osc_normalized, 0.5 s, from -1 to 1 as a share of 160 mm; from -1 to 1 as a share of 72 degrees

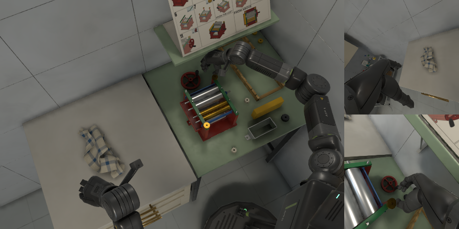R 532 -534 148, 0 0 -100, 99 -12 0, 27, tips 14 29 123, 24 71 125, 7 71 125, -10 40 66, -22 38 59. L 597 152 387, 0 0 -100, -100 0 0, 96, tips 15 12 123, 21 -106 124, 4 -106 125, -13 -107 122, -28 -104 102. Base. Camera 310 200 1329, 22 -36 -91, -89 -45 -3

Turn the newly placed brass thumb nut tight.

[-0.155, 0.110, -0.007, 0.000, 0.000, 0.000, 0.21, 0.005, -0.022, 0.004, 0.000, 0.000, 0.000, 0.000, 0.000, 0.000, 0.000, 0.000, 0.000, 0.000, 0.000, 0.000, -0.006, 0.001, 0.002, 0.000, 0.000, 0.000, -1.00, 0.000, 0.000, 0.000, 0.000, 0.000, 0.000, 0.000, 0.000, 0.000, 0.000, 0.000, 0.000, 0.000, 0.000, 0.000, 0.000, 0.000, 0.000]
